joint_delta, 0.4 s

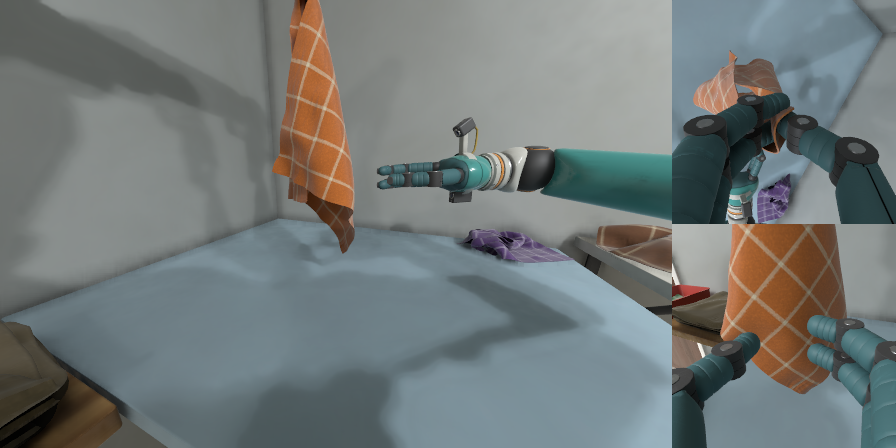R joints 57 54 -25 80 143 -69 9, 547 -128 165, 0 100 -6, 100 0 0, 34, tips 0 -26 146, 12 25 147, -12 25 147. L joints 159 32 -107 63 -60 92 56, 548 5 407, 37 17 -91, 93 0 37, 0, tips 0 -1 144, 12 -4 146, -12 -7 148. Torso joints 426. Base. Head -5 15. Camera 195 -8 188, 96 -8 -26, -9 -100 0

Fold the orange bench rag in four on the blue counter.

R500500500500500500500501t500500500i500500500m500500500 Lt500475482i500524487m500525485 B500500500
